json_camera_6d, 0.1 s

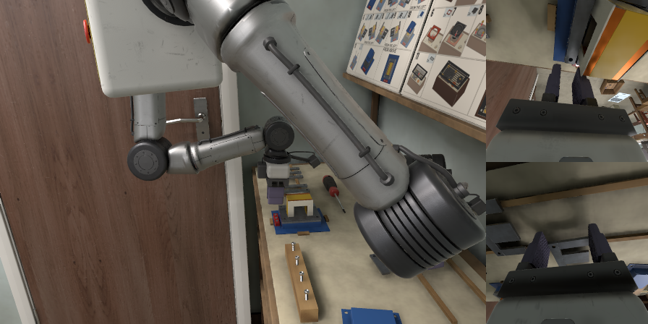R 365 181 752, 17 92 34, 7 34 -94, 63. L 83 91 969, -2 94 34, 2 34 -94, 22. Base. Camera 489, -5 -94 -34
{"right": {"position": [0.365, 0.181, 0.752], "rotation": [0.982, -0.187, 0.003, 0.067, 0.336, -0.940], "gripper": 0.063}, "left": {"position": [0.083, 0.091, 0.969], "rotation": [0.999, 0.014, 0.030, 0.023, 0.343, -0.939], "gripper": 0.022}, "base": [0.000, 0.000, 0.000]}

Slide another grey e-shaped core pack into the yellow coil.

{"right": {"position": [0.351, 0.162, 0.771], "rotation": [0.985, -0.170, 0.004, 0.062, 0.336, -0.940], "gripper": 0.054}, "left": {"position": [0.080, 0.068, 0.992], "rotation": [1.000, 0.006, 0.028, 0.024, 0.346, -0.938], "gripper": 0.026}, "base": [0.000, 0.000, 0.000]}
